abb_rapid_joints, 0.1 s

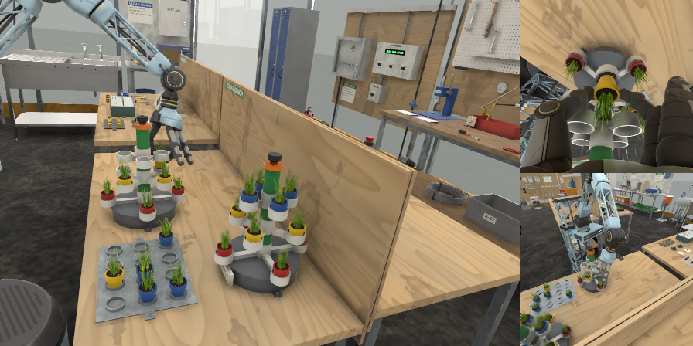R joints 11 35 -17 98 -2 59 41, 621 -306 961, -25 -11 -96, 40 -92 0, 41, tips 0 -33 176, 30 109 169, 0 31 178, -30 105 172. Torso joints 475. Camera -15 -1368 1408, 69 62 -37, 69 -72 10
MoveAbsJ [11.1,35.4,-17.3,97.7,-2.4,58.7,41.4], vmax, fine, tool0;
g_MoveTo 40.6;
Set_thumb [0.0,-32.6,176.1];
Set_index [30.3,109.2,169.5];
Set_middle [0.0,31.4,177.9];
Set_ring [-30.3,104.9,172.2];
Set_torso [474.9];

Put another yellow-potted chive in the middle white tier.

MoveAbsJ [11.2,36.4,-17.2,98.1,-2.1,57.3,41.4], vmax, fine, tool0;
g_MoveTo 25.7;
Set_thumb [0.0,-27.2,175.0];
Set_index [30.3,111.4,167.9];
Set_middle [0.0,24.1,176.3];
Set_ring [-30.3,110.6,168.1];
